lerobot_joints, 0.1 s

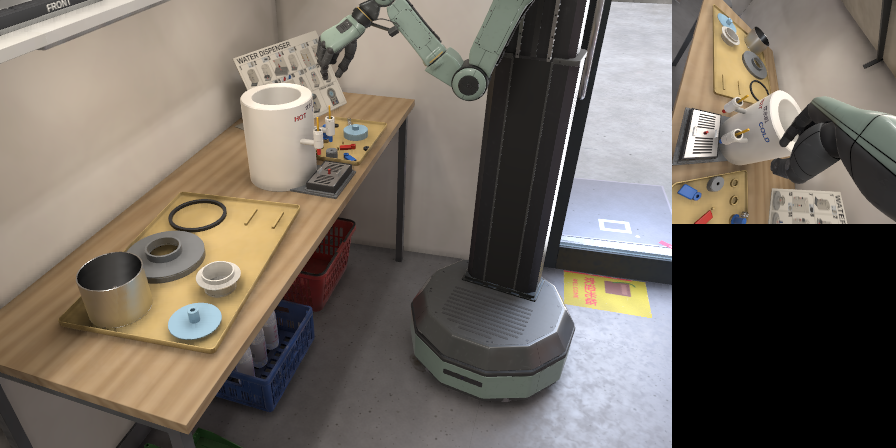R joints 80 13 124 21 -95 -48, 245 -498 1109, -9 -34 -94, 89 -46 8, 13, tips 20 34 149, 21 79 151, 8 53 85, -13 49 78. Torso joints 772. Base. Camera 1676 371 1683, -71 -44 -55, -50 86 -4
{"j1.pos": 80.0, "j2.pos": 12.6, "j3.pos": 124.5, "j4.pos": 21.2, "j5.pos": -95.3, "j6.pos": -48.5, "grip.pos": 11, "thumb_x.pos": 19.7, "thumb_y.pos": 33.8, "thumb_z.pos": 148.9, "index_x.pos": 20.9, "index_y.pos": 78.8, "index_z.pos": 150.6, "middle_x.pos": 8.3, "middle_y.pos": 52.6, "middle_z.pos": 84.9, "ring_x.pos": -13.3, "ring_y.pos": 48.6, "ring_z.pos": 78.1, "t1.pos": 771.6, "forward.pos": 0.0, "left.pos": 0.0, "turn_left.pos": 0.0}

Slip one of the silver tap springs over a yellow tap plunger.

{"j1.pos": 85.5, "j2.pos": 11.6, "j3.pos": 122.8, "j4.pos": 20.6, "j5.pos": -92.3, "j6.pos": -51.0, "grip.pos": 11, "thumb_x.pos": 19.7, "thumb_y.pos": 33.8, "thumb_z.pos": 148.9, "index_x.pos": 20.8, "index_y.pos": 78.7, "index_z.pos": 150.6, "middle_x.pos": 8.3, "middle_y.pos": 52.6, "middle_z.pos": 87.9, "ring_x.pos": -13.4, "ring_y.pos": 48.2, "ring_z.pos": 79.7, "t1.pos": 771.5, "forward.pos": -0.2, "left.pos": 0.0, "turn_left.pos": 0.0}
